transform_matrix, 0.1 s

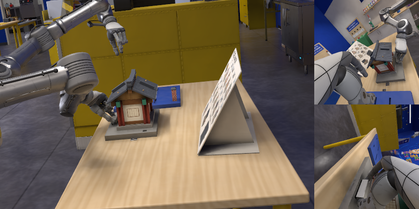R 493 322 21, 62 0 -78, 6 100 5, 30, tips 13 18 134, 17 78 136, 7 48 68, -11 47 60. L 528 629 239, 12 -25 -96, -41 87 -27, 28, tips 14 -20 134, 16 -82 135, 7 -47 80, -11 -43 71. Base. Camera 672 -1362 536, 0 96 -27, 99 -3 -11
right matrix: -0.779 0.061 0.625 0.493 0.077 0.997 -0.001 0.322 -0.623 0.047 -0.781 0.021; gripper: 0.030; thumb: 0.013 0.018 0.134; index: 0.017 0.078 0.136; middle: 0.007 0.048 0.068; ring: -0.011 0.047 0.060
left matrix: -0.903 -0.412 0.120 0.528 -0.429 0.869 -0.247 0.629 -0.002 -0.275 -0.961 0.239; gripper: 0.028; thumb: 0.014 -0.020 0.134; index: 0.016 -0.082 0.135; middle: 0.007 -0.047 0.080; ring: -0.011 -0.043 0.071
base: 0.000 0.000 0.000

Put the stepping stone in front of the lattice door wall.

right matrix: -0.774 0.067 0.630 0.494 0.080 0.997 -0.007 0.322 -0.629 0.045 -0.777 0.018; gripper: 0.015; thumb: 0.013 0.033 0.132; index: 0.018 0.063 0.133; middle: 0.007 0.048 0.067
left matrix: -0.903 -0.412 0.119 0.529 -0.429 0.869 -0.247 0.629 -0.002 -0.275 -0.962 0.239; thumb: 0.013 -0.020 0.134
